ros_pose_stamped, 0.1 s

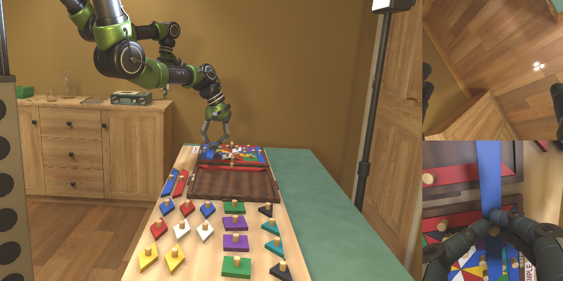R 534 -211 94, -7 9 -99, -64 76 11, 3, tips 0 -11 145, 12 5 145, -12 12 147. L 727 221 255, 48 0 -88, -88 0 -48, 126, tips 0 75 145, 12 -74 147, -12 -74 147. Base. Camera -350 -1049 427, 70 67 -25, 70 -71 4
right_pose: {position: {x: 0.5338, y: -0.2106, z: 0.0944}, orientation: {x: 0.341, y: -0.938, z: -0.053, w: 0.018}}
right_gripper: {position: 0.0030}
right_thumb: {thumb_x: 0.0000, thumb_y: -0.0112, thumb_z: 0.1446}
right_index: {index_x: 0.0115, index_y: 0.0054, index_z: 0.1448}
right_middle: {middle_x: -0.0115, middle_y: 0.0125, middle_z: 0.1470}
left_pose: {position: {x: 0.7270, y: 0.2208, z: 0.2555}, orientation: {x: -0.685, y: 0.685, z: -0.175, w: 0.174}}
left_gripper: {position: 0.1261}
left_thumb: {thumb_x: 0.0000, thumb_y: 0.0752, thumb_z: 0.1454}
left_index: {index_x: 0.0115, index_y: -0.0741, index_z: 0.1465}
left_middle: {middle_x: -0.0115, middle_y: -0.0741, middle_z: 0.1465}
base: {forward: 0.0000, left: 0.0000, turn_left: 0.000}

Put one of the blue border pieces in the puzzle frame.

right_pose: {position: {x: 0.5314, y: -0.2869, z: 0.0936}, orientation: {x: 0.342, y: -0.938, z: -0.050, w: 0.018}}
right_gripper: {position: 0.0000}
right_thumb: {thumb_x: 0.0000, thumb_y: -0.0077, thumb_z: 0.1432}
right_index: {index_x: 0.0115, index_y: 0.0055, index_z: 0.1447}
right_middle: {middle_x: -0.0115, middle_y: 0.0063, middle_z: 0.1445}
left_pose: {position: {x: 0.7272, y: 0.2207, z: 0.2555}, orientation: {x: -0.685, y: 0.685, z: -0.175, w: 0.174}}
base: {forward: -0.0001, left: 0.0000, turn_left: 0.000}
